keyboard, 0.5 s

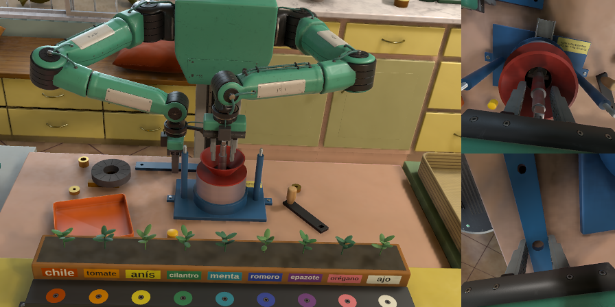R -106 999 1404, 0 100 0, 3 0 -100, 33. L 33 851 1254, 0 100 1, 100 0 2, 40. Base. Camera 1791, 4 56 83, 100 -6 0

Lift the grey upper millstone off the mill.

R> x10 L> f3 x40
